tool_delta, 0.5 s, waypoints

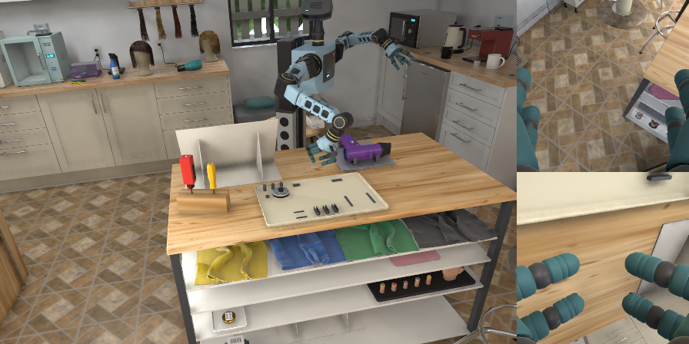R 199 719 1443, -46 87 15, -88 -43 -22, 30, tips 19 -23 109, 19 23 109, -19 23 109, -19 -23 109. L 789 477 2129, 55 61 -58, -72 0 -69, 112, tips 19 66 131, 19 -66 131, -19 -66 131, -19 66 131. Base. Camera 793, -3 46 89, 100 6 0

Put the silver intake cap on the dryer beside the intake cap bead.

R539550526496513423501t500500500i500500500m500500500r500500500 L500500500500500500500t500500500r500500500 B500500500
